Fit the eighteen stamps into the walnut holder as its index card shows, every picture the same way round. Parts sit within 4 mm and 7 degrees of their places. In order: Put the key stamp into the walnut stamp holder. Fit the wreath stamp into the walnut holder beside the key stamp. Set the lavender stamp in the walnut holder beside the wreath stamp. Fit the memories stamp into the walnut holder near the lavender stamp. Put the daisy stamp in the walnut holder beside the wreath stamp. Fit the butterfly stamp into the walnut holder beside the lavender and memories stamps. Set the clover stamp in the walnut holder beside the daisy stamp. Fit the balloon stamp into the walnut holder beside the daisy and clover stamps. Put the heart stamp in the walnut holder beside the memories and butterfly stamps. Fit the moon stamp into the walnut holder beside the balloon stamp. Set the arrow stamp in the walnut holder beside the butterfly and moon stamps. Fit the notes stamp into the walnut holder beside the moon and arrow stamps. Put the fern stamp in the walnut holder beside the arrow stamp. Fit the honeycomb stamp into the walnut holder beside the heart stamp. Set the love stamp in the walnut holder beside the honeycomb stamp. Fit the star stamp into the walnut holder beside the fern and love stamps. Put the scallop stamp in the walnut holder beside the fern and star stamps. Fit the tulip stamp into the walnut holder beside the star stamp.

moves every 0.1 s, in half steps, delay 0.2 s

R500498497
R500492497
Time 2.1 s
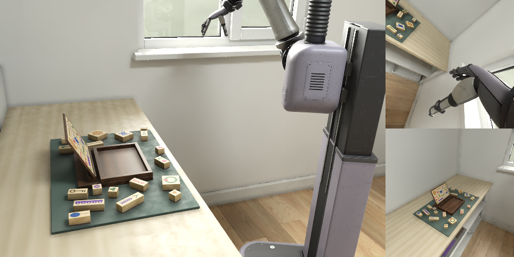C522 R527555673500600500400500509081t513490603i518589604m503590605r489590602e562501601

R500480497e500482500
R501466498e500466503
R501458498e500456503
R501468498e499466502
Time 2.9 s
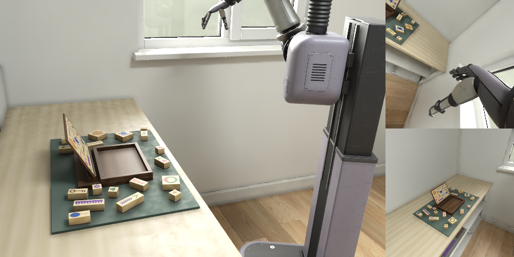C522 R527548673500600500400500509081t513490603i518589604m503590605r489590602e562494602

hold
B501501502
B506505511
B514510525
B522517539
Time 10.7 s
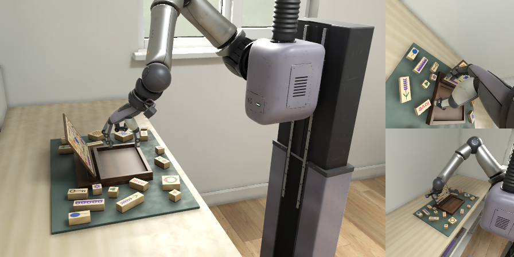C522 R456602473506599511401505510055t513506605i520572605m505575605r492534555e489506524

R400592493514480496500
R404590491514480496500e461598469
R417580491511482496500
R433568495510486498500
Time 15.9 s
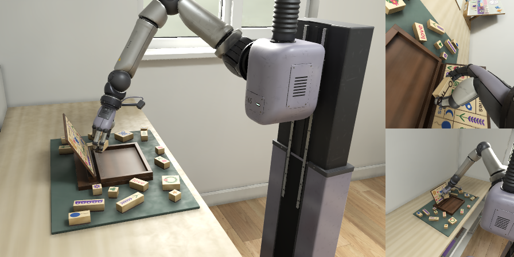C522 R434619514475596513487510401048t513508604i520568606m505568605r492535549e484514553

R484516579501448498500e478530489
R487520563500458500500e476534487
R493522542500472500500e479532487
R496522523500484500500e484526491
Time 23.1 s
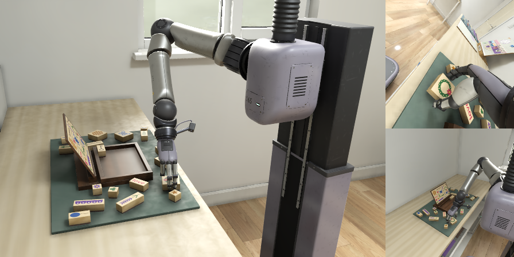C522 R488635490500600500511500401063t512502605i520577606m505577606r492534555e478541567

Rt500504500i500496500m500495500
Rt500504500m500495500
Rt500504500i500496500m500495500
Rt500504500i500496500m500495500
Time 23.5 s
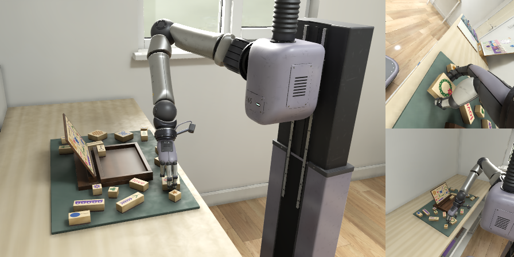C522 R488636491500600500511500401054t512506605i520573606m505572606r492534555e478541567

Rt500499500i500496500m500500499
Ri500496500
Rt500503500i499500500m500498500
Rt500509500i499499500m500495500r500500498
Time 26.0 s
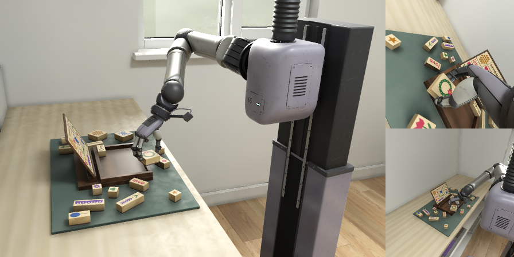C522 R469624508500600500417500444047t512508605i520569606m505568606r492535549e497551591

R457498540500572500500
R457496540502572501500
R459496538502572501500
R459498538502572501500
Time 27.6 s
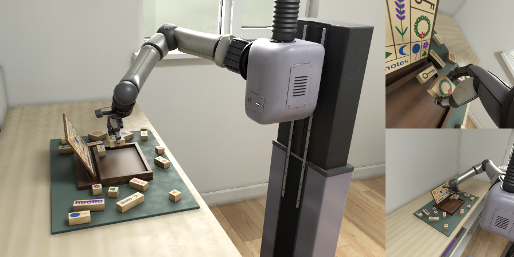C522 R439623536501600500458501591047t512508605i520569606m505568606r492535549e482546574

hold
hold
hold
R503502500
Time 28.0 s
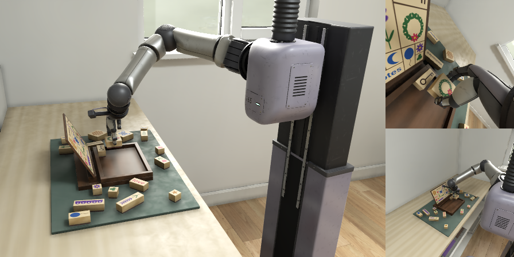C522 R438624538500600500467500594047t512508605i520569606m505568606r492535549e481546573

R503506500500498500500
R503512500
R503516500
R501520498
R501524498
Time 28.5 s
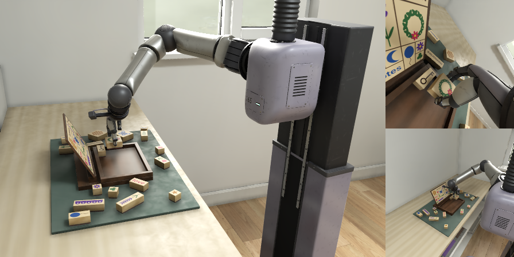C522 R438626538500600500466500594047t512508605i520569606m505568606r492535549e480547572

R501524498
R500522500
R497512500
R495504503
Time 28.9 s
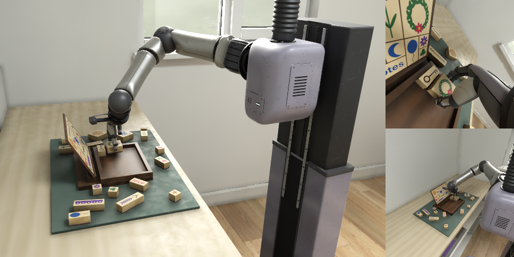C522 R438630538500600500466500594047t512508605i520569606m505568606r492535549e479548571

hold
hold
hold
Rt500505500i500499500m499496499
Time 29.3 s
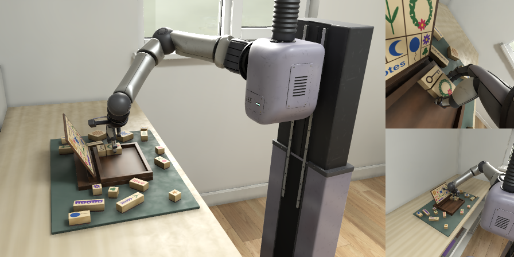C522 R437632539500600500466500594047t512508605i520568606m505568606r492535549e479548570

Rt500502500m500499500
Rt500499500i500501500m500501500
Rt500498500i500502500m500503500
Rt500497500i500504500m500504500
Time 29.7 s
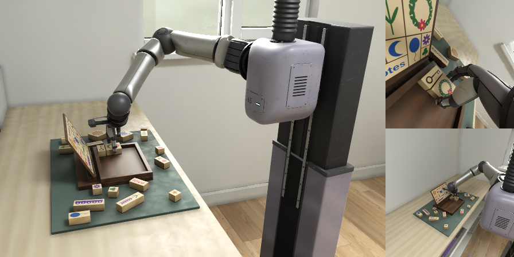C522 R437632539500600500466500594048t512508605i520569606m505568605r492535549e479548570

Rt500496500i500505500m500504500
Rt500497500m500505500r500500501
R501500498t500499500i500503500r500499504
R501498498r500499505
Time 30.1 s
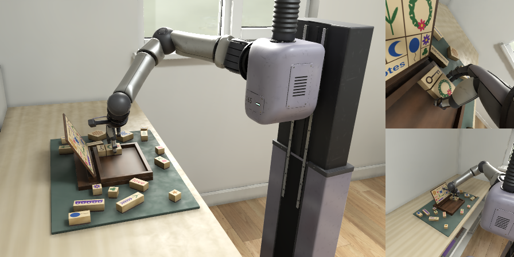C522 R437632539500600500466500594055t512505605i520572606m505572606r492535549e479548570

R501484498
R502470494t500502500i500497500m500496500r500500503
R508462475500496500500t501510500i500490500m500489500
R519462451500490500500i500490500
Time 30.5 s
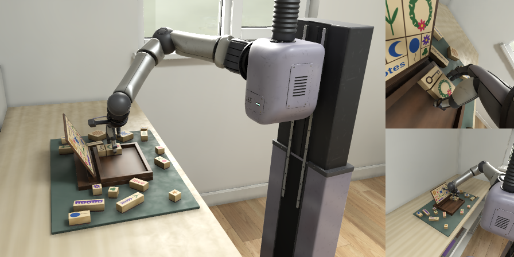C522 R437631539500600500466500594059t512504605i520575606m505575605r492534553e479548571

R530472414500482500500t500508500i500497500m500495500e482490463
R538486390500478500500t500503500i500497500m500497500e472496441
R545498372500476500500t500500499i500497499e466498420
R548504366500474500500t500504499i500494499m500496499r500500499e467498407
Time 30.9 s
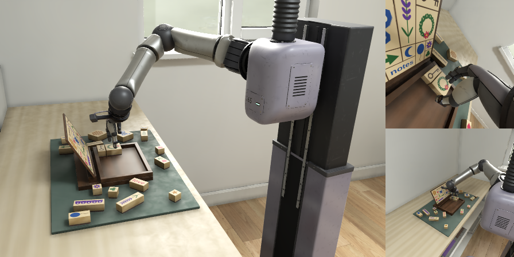C522 R439625531500600500461500592041t513512605i520566606m505565606r492534555e478545568

R548508366500474500500t500502500i500498500m500499500r500500501e470504397
R548508366500474500500t500501500i500501500m500501500e477506392
R548508366498474499500e484510391
R548508366498474499500m500501500e491516391
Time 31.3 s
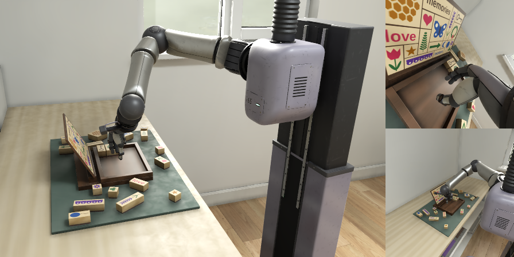C522 R447625508500600500447500585035t513515604i520562605m505563605r492534555e472545552

R546508368498474499500e500514391
R545510372500474500500e507518395
R541510387499478502500e513516403
R536512407499482502500e515520422
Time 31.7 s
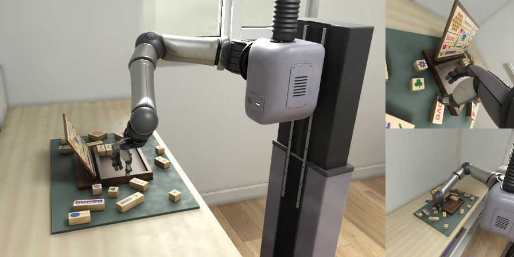C522 R455627484501600500434500575037t513515604i520564605m505564605r492534556e470548532

R525512435499486502500
R516512461
R509508481500496500500
hold
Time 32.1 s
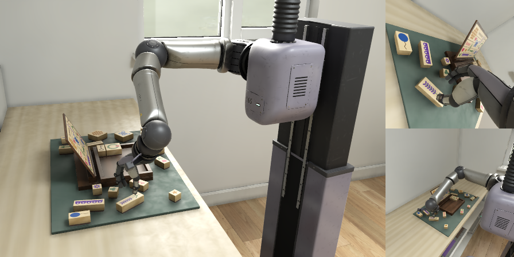C522 R462630466500600500425500567037t513515604i520564605m505564605r492534556e473551517

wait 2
R500498500
hold
R500504500
R502512501
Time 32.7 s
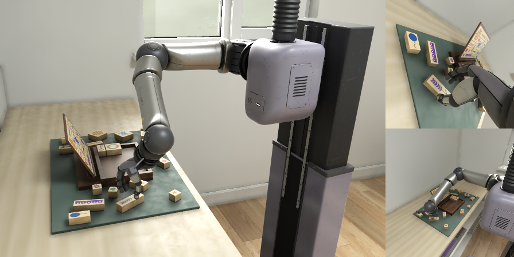C522 R462631464500600500424500565037t513515604i520564605m505564605r492534556e473552514

R502520501
R500524500
R501520498
R501512498
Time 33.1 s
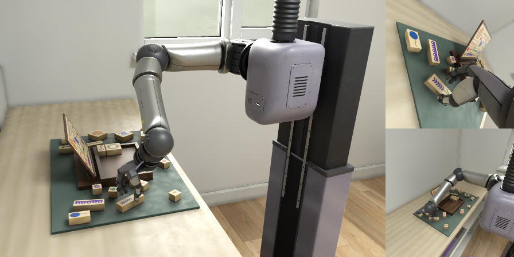C522 R462633464500600500424500565037t513515604i520564605m505564605r492534556e473553514

hold
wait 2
Rt500505500i500496500m500495500
hold
Ri500496500m500495500
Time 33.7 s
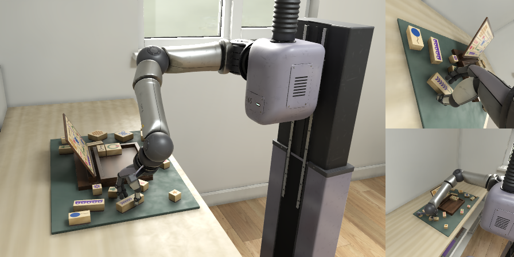C522 R462635464500600500424500565037t513515604i520564605m505564605r492534556e474554513

Rt500504500i500496500m500495500
Ri500496500m500495500
Rt500503500i500496500m500495500
Rt500499500i500496500
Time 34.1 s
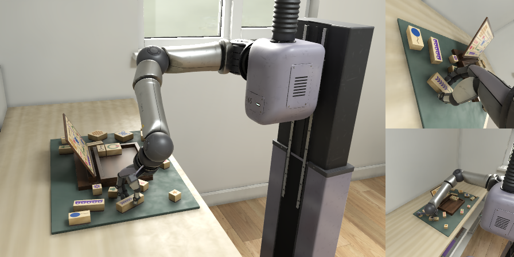C522 R462635464500600500424500565027t513520604i520559605m505558605r492534556e474554513

Ri500496500m500500499
Ri500495500
Rt500503499i499500500m500498499
Rt500509498i499499499m500495499r500500498
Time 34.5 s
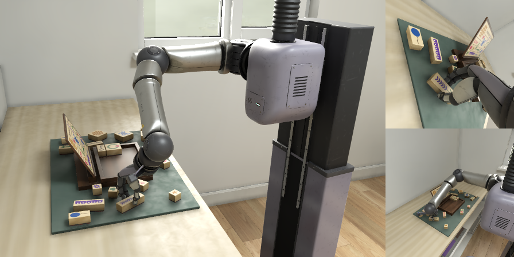C522 R462635464500600500424500565023t513519605i520555605m505555606r492534556e474554513

hold
Ri500498499r500500497
Rt500506499
R503492500r500500498
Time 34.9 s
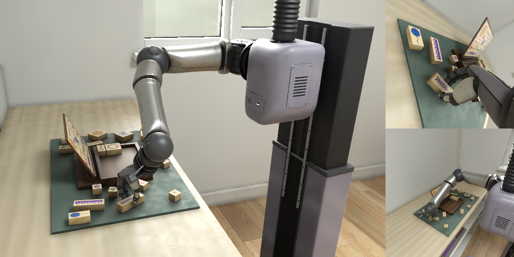C522 R462635464500600500424500565022t513520604i519555605m505554605r492534554e474554513

R503480500r500500498
R499462507
R494448519500504503500r500500498e493472523
R486446541505510507500e491472535
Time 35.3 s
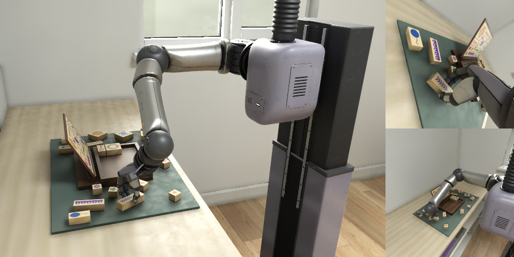C522 R462634464500600500424500565022t513520604i520555605m505554605r492534552e474554513

R475454568511518512500e490472545
R467468593515524513500r500501499e491474550
R460480606518526516500e491480556
R459488610519528514500e492490554
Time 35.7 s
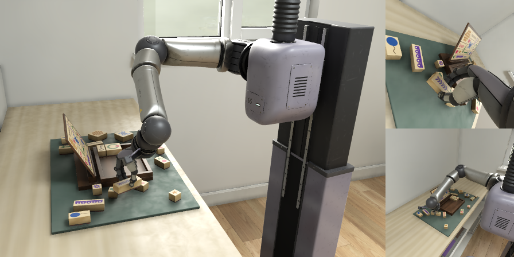C522 R459625473495600504429494570022t513520604i520555605m505554605r492534550e472548519

R458492612521528516500e496482547
R458494612521528516500e499478541
R458494612522528514500e501476535
R459496610521528513500e502478528
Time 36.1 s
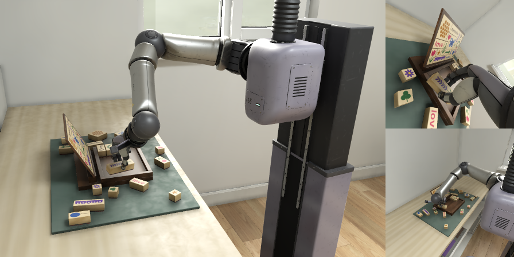C522 R451623493488598517444479580022t513520604i520555605m505554605r492535549e471545529

R459496608522528511500e502484525
R461498599521526510500
R469500584518522507500
R476502564513516506500
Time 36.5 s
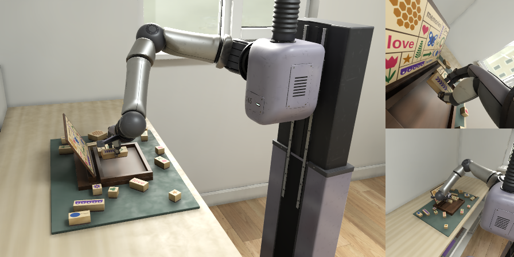C522 R443622514485594532460465585022t513520604i520555605m505554605r492535549e471541534

R486506541510510504500
R493506523506506502500
hold
hold
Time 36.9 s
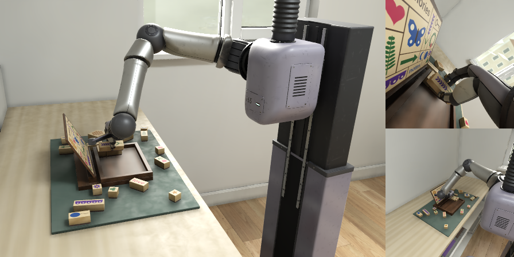C522 R439623525486590541469457585022t513520604i520555605m505554605r492535549e471542537

hold
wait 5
R503500497501496498500
R501502498503492497500
R501508498
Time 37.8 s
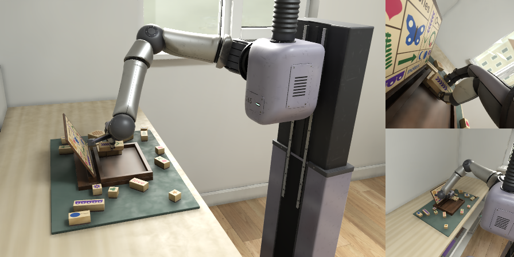C522 R438624526486590541470457585022t513520604i520555605m505554605r492535549e471542538

R501514498
R501522498
R501526498
R501524498
